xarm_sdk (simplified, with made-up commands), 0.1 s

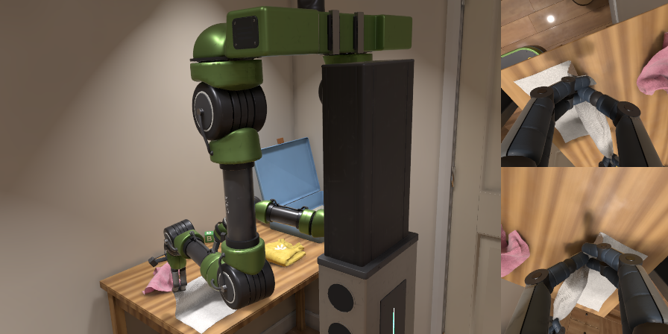R 487 -97 96, 12 4 -99, -88 -46 -12, 0, tips 0 -3 140, 12 5 144, -12 9 144. L 486 109 96, 13 -4 -99, 90 -42 13, 0, tips 0 0 140, 12 -1 143, -12 -2 144. Base. Camera -572 842 782, 68 -70 -24, -73 -69 -5
right.set_servo_cartesian([486.9, -97.4, 95.7, -172.9, -1.3, -62.3])
right.set_gripper_position(0)
right.move_thumb(0.0, -3.3, 139.8)
right.move_index(11.5, 5.2, 143.5)
right.move_middle(-11.5, 8.5, 144.3)
left.set_servo_cartesian([486.1, 109.4, 95.6, 172.5, -1.3, 65.1])
left.set_gripper_position(0)
left.move_thumb(0.0, -0.4, 139.5)
left.move_index(11.5, -1.4, 143.2)
left.move_middle(-11.5, -2.5, 143.5)
base.move(0.0, 0.0, 0.0)

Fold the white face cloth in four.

right.set_servo_cartesian([458.8, -96.6, 98.3, -169.4, -0.3, -62.3])
right.move_thumb(0.0, 17.5, 126.7)
right.move_index(11.5, -12.6, 133.6)
right.move_middle(-11.5, -12.5, 133.2)
left.set_servo_cartesian([456.7, 111.3, 98.3, 169.7, 0.1, 65.1])
left.move_thumb(0.0, -20.0, 126.4)
left.move_index(11.5, 15.5, 132.4)
left.move_middle(-11.5, 16.2, 132.6)
